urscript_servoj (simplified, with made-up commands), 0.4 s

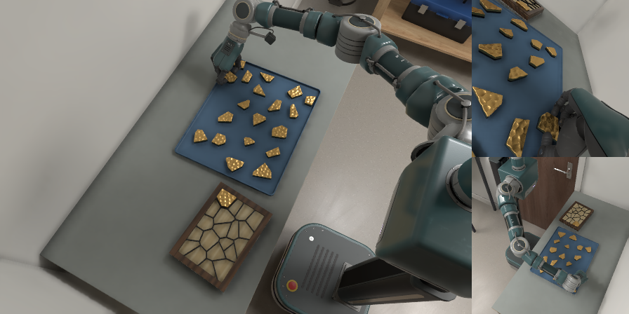R joints 68 44 -71 45 114 -75 -85, 631 -306 866, 0 0 -100, 24 97 0, 18, tips 17 23 107, 17 69 108, 6 44 68, -10 40 60, -21 40 55. Torso joints 711. Base. Camera 299 309 1759, 19 -38 -91, -89 -45 0
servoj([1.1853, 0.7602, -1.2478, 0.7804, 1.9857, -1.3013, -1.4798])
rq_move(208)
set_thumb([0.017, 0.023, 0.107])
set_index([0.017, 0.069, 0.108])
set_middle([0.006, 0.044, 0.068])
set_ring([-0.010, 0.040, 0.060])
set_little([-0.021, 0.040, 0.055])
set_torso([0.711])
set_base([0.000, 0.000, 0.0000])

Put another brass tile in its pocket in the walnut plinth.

servoj([1.2062, 0.7883, -1.2424, 0.8599, 1.9742, -1.3172, -1.4266])
rq_move(247)
set_thumb([0.018, 0.037, 0.102])
set_index([0.019, 0.056, 0.102])
set_middle([0.006, 0.044, 0.065])
set_ring([-0.010, 0.041, 0.058])
set_little([-0.021, 0.041, 0.052])
set_base([0.000, 0.000, 0.0001])
